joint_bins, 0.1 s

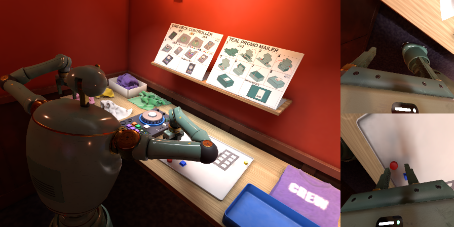R joints 125 77 -107 131 -119 109 -47, 389 -323 80, 0 0 -100, 91 -41 0, 40. L joints 169 83 -129 122 164 -140 94, 366 399 199, 0 0 -100, 0 -100 0, 110. Torso joints 230. Base. Camera -504 -637 826, 81 32 -49, 42 -90 11

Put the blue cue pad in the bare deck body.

128 138 127 123 124 131 109 92 128 128 128 128 128 128 128 255 128 128 128 128
